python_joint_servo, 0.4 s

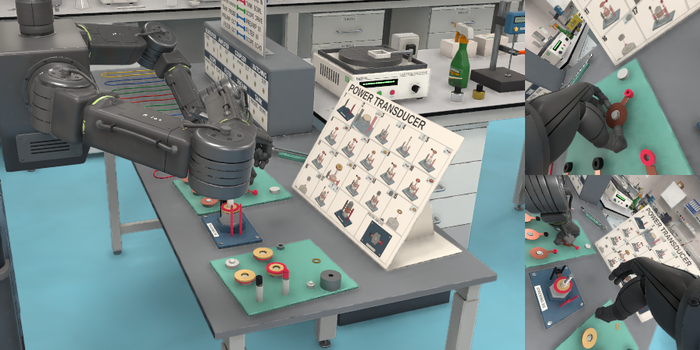R joints 79 53 -85 132 53 -68 54, 443 -100 183, 0 0 -100, 87 49 0, 52, tips 13 7 105, 20 71 105, 5 72 105, -8 34 55, -18 33 50. L joints 83 32 -120 107 35 -74 119, 500 135 13, 0 0 -100, -93 -37 0, 22, tips 14 -15 91, 14 -62 92, 6 -37 62, -8 -34 56, -18 -33 51. Torso joints 784. Base. Camera 9 -1325 753, 32 85 -41, 94 -35 2
right.servo_j([1.382, 0.921, -1.490, 2.297, 0.923, -1.186, 0.950])
right.gripper.move(0.052)
right.move_thumb(0.013, 0.007, 0.105)
right.move_index(0.020, 0.071, 0.105)
right.move_middle(0.005, 0.072, 0.105)
right.move_ring(-0.008, 0.034, 0.055)
right.move_little(-0.018, 0.033, 0.050)
left.servo_j([1.446, 0.557, -2.101, 1.868, 0.606, -1.286, 2.077])
left.gripper.move(0.022)
left.move_thumb(0.014, -0.015, 0.091)
left.move_index(0.014, -0.062, 0.092)
left.move_middle(0.006, -0.037, 0.062)
left.move_ring(-0.008, -0.034, 0.056)
left.move_little(-0.018, -0.033, 0.051)
torso.move(0.784)
base.move(0.000, 0.000, 0.000)

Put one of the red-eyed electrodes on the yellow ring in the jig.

right.servo_j([1.375, 0.940, -1.493, 2.298, 0.923, -1.170, 0.935])
right.move_middle(0.005, 0.071, 0.106)
right.move_little(-0.018, 0.033, 0.049)
left.servo_j([1.471, 0.558, -2.109, 1.884, 0.624, -1.289, 2.079])
left.gripper.move(0.018)
left.move_thumb(0.013, -0.017, 0.090)
left.move_index(0.014, -0.058, 0.090)
left.move_middle(0.006, -0.037, 0.059)
left.move_ring(-0.008, -0.034, 0.053)
left.move_little(-0.017, -0.033, 0.048)
